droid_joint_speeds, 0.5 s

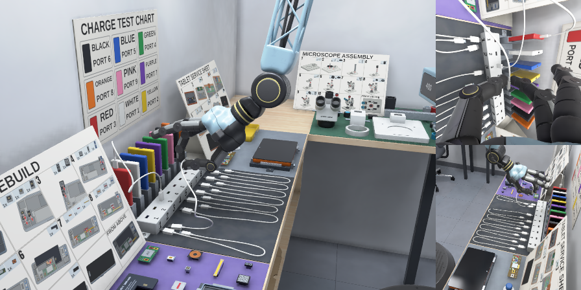R joints -5 47 7 120 24 -36 -3, 791 90 160, 73 -5 -68, 66 -23 72, 0, tips 0 -12 174, 30 95 176, 0 11 177, -30 95 177. Torso joints 597. Base. Camera 640 1054 574, 7 -93 -36, -100 -8 1

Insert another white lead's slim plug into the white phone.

[-0.01, 0.00, 0.15, -0.07, 0.44, -0.19, 0.43, 1.00, 0.000, 0.000, 0.000, 0.000, 0.000, 0.000, 0.000, 0.000, 0.000, 0.000, 0.000, 0.000, 0.000, 0.000, 0.000, 0.000]
